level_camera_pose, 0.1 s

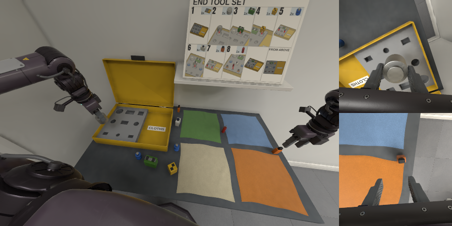R 570 475 265, 0 100 0, 100 0 1, 50. L -350 416 390, 7 99 8, -78 0 63, 47. Base. Head 22 45. Camera 609, 0 71 71, 100 0 0
R642619316500600500600500501050 L412604348507599508422500563047 B500500500 E500500

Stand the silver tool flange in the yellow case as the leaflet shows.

L411606349507599509421500562037
